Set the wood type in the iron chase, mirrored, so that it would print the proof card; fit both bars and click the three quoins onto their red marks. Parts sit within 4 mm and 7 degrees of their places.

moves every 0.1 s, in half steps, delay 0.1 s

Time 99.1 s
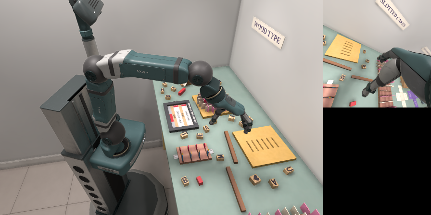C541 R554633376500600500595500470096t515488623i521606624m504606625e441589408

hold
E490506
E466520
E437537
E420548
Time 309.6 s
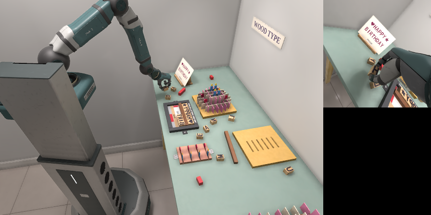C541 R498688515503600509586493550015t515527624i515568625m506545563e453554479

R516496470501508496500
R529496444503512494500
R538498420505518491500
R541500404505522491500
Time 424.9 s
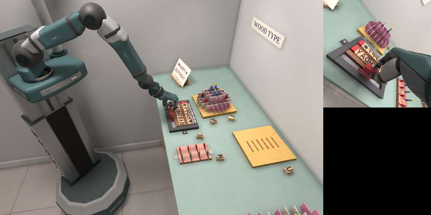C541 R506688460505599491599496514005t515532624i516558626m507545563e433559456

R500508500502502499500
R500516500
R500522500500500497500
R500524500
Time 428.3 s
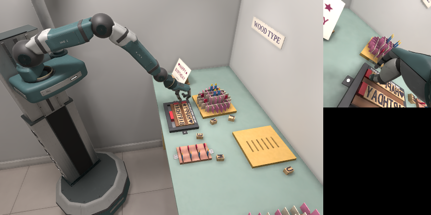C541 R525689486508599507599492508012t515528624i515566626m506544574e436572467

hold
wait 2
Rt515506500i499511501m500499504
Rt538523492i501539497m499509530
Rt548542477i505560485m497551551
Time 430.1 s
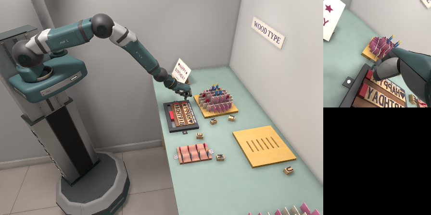C541 R525689487508599508599491508000t528550585i517554626m506544581e436572468

Rt498498499i500498499
R497500500502500496500i500499500
R497502500503500490500t499499499m500500499
R496504498502500483500t499500499i500501500
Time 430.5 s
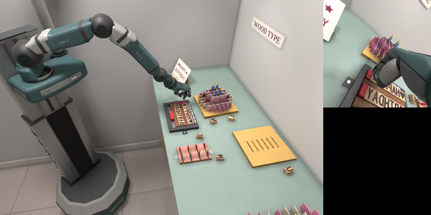C541 R525689487509599508599490508000t522544581i518547624m507543575e436572468

R495506497503500478500
R493508498504500473500t499500500
R494512499504500476500i500499500
R496518498503500485500i500498500
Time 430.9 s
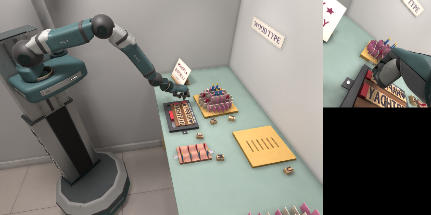C541 R525690486524596510596475507000t521544580i518548624m506543575e436573468

R497522500501500492500i500499500
R497524500i500501500
R497524500
R499524498
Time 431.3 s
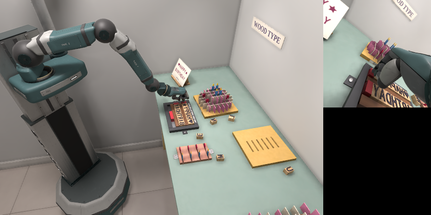C541 R524694486532594511594467507000t521544580i518547624m506543575e437578468

R494532499
R493540498i499502501
R493546498i499502501
R493546498499500506500
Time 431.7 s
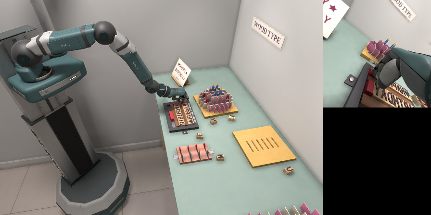C541 R524695486534593512593465507000t521544580i518547624m506543575e438580468

hold
hold
hold
R500534497
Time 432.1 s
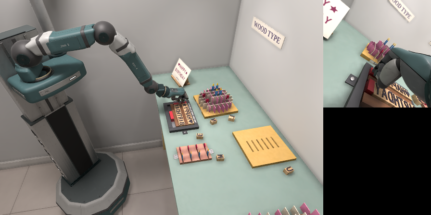C541 R524695486535593512593464506000t521544580i517549625m506543575e438580468

R502522499
R504506499i500499500
R502492499
R486480496
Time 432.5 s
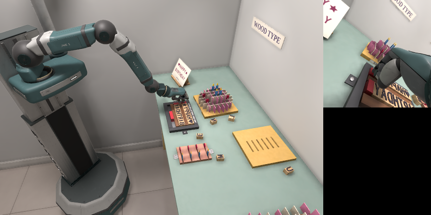C541 R524695486533594512594466507000t521544580i517548625m506543575e437579468

R467470493
R450480491
R445498492
R461514496
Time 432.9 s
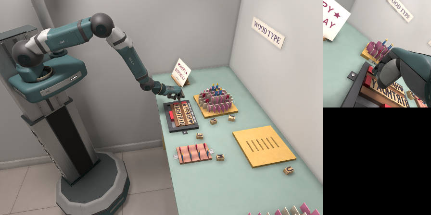C541 R516690485532594511594467507000t521544580i517547624m506543575e436572467

R478522497
R489526499
R494526499i500501500
R497524500
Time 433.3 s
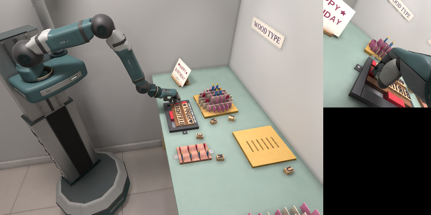C541 R512694485532594512594467507000t521544580i517547624m506543575e436573468

R497532500
R496540498i500501500
R494546499
hold
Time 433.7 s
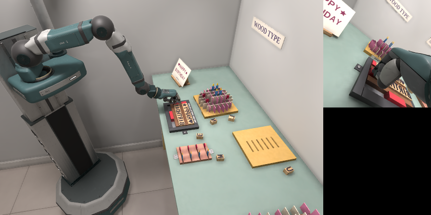C541 R512695484534593512593465506000t521544580i517547624m506543575e437575468

hold
R497546500
hold
R497544500
R497534500
R498520501i500502500
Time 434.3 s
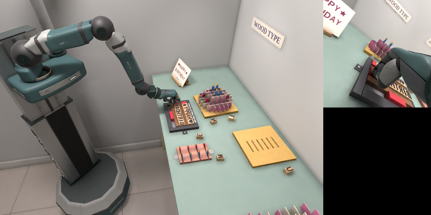C541 R512695484535593512593464506000t521544580i517547624m506543575e437575468

R501506502
R502490499
R498478484500502503500
R491472466500506500500
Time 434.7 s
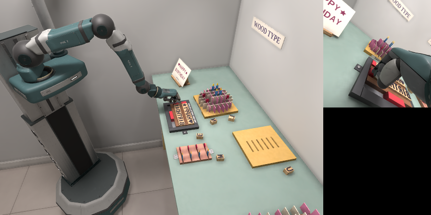C541 R512694484532594511594467507000t521544580i518546624m506543575e436573468

R486480450500508500500i500501500
R484492444500510500500
R483500440500510500500i500501500
R483500440500510500500i500501500
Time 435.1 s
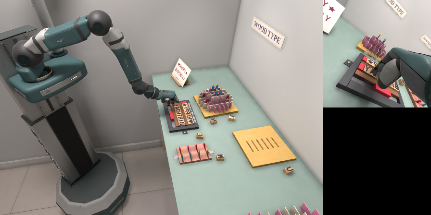C541 R509690474533594510594467500000t521544580i518545624m506543575e435568463

R483502440500512500500
R482506443500510500500i499503501
R488514459498508501500
R494522477i499502501
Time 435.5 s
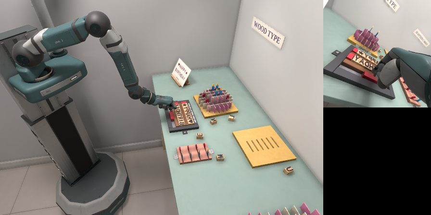C541 R505691462533594507594467493000t521544580i518545624m506543575e436567456

R497524490
R496526495i500502501
R496524498
R496534498
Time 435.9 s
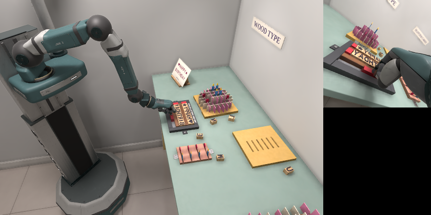C541 R504694460534594506594466492000t521544580i517547624m506543575e437570455

R497540500
R494544499
R496546498i499502501
hold
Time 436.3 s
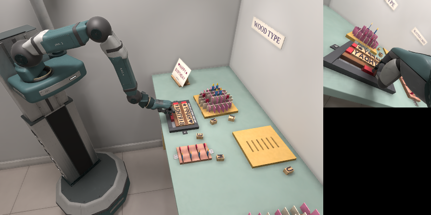C541 R504695460536593506593464492000t521544580i517548625m506543575e437572455

hold
hold
R502534499i500499500
R503522498
R506506498
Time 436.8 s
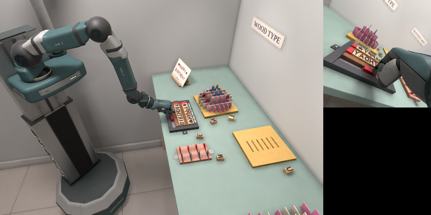C541 R504695460536593506593464492000t521544580i517550625m506543575e437571455

R504490499
R503476498
R502464499
R497470500
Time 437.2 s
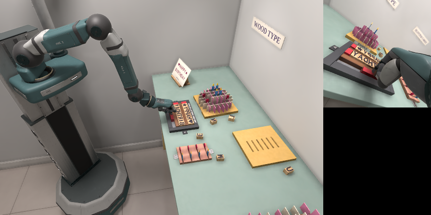C541 R505693460533594506594467492000t521544580i517547624m506543575e436568455

R500480500
hold
R500498500
hold
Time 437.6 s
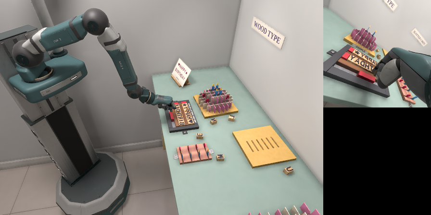C541 R505688460533594506594467492000t521544580i517547624m506543575e435564455

hold
R500500500
hold
R500492500502500499500
R500478500
R497454500501500502500
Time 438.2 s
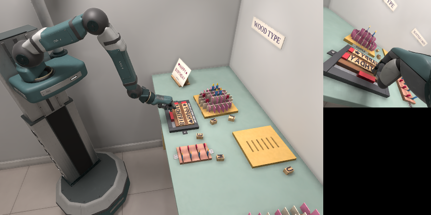C541 R505687460533594506594467492000t521544580i517547624m506543575e434563455

R492424499499500506500
R482408499497498510500
R469404499494496518500
R459420500493494526500
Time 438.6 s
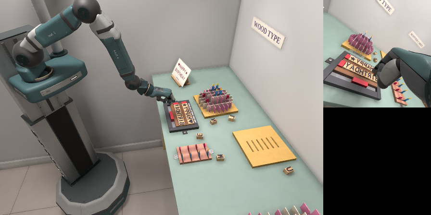C541 R503673460530595506595470493000t521544580i517547624m506543575e428549455

R452446500492492532500
R456472499492492529500
R469488499495494519500
R482498499497496512500
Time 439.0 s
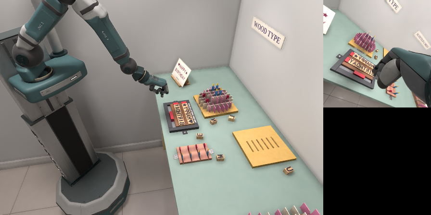C541 R493661459511599501599489499000t521544580i517547624m506543575e417534455

R493500501
hold
hold
hold
Rt500501508i499509503m500500504
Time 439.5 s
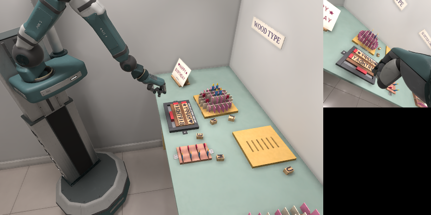C541 R490660459506600500600494501000t521544580i517547624m506543575e415533455

Rt498493528i498528505m499505522
Rt496469542i500540503m498528543
Rt495451533i504542499m498552542
Rt496452514i505535495m499554525
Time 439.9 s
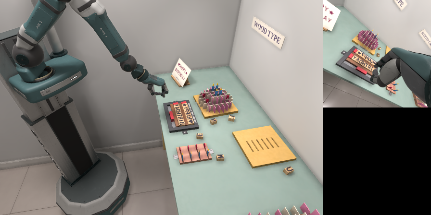C541 R490660459506600500600494501025t518528617i516577629m504558611e415533455

Rt498472501m500537507
Rt500487498
hold
hold
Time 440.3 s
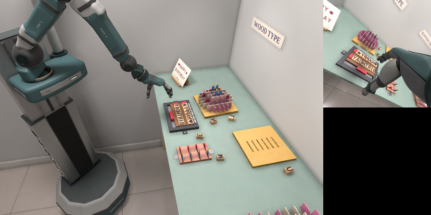C541 R490660459506600500600494501096t515490624i521602625m504605625e415533455

Rt500499500
hold
hold
hold
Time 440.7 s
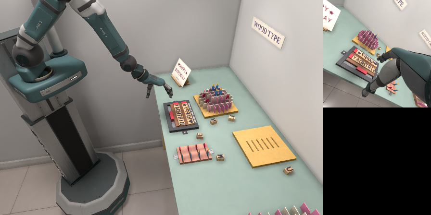C541 R490660459506600500600494501096t515488623i521603625m504606625e415533455

hold
hold
hold
hold
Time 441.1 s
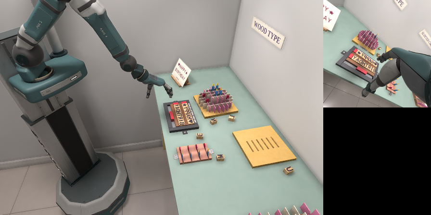C541 R490660459506600500600494501096t515488623i521603625m504606625e415533455

done
